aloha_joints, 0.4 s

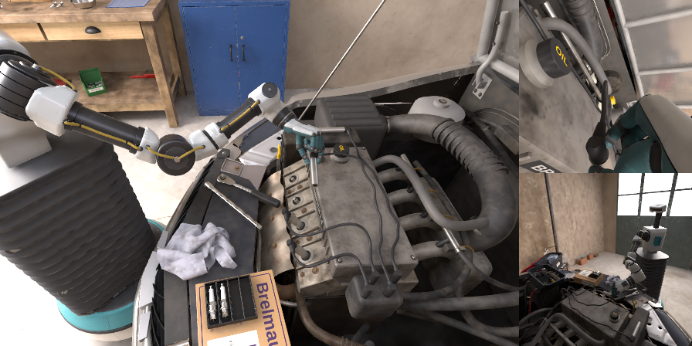R joints 46 34 68 148 83 -151, 557 -601 861, -29 -54 -79, 53 -78 34, 7, tips 15 30 124, 16 60 125, 7 45 63, -10 42 56, -22 42 51. Torso joints 264. Camera -25 -915 1454, 52 48 -71, 68 -74 0
[0.795, 0.589, 1.193, 2.575, 1.455, -2.639, 0.08, 0.015, 0.030, 0.124, 0.016, 0.060, 0.125, 0.007, 0.045, 0.063, -0.010, 0.042, 0.056, -0.022, 0.042, 0.051, 0.264]

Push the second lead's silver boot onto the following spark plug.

[0.627, 0.636, 1.431, 2.594, 1.518, -2.297, 0.00, 0.018, 0.059, 0.112, 0.021, 0.032, 0.112, 0.007, 0.045, 0.063, -0.010, 0.042, 0.057, -0.022, 0.042, 0.051, 0.264]
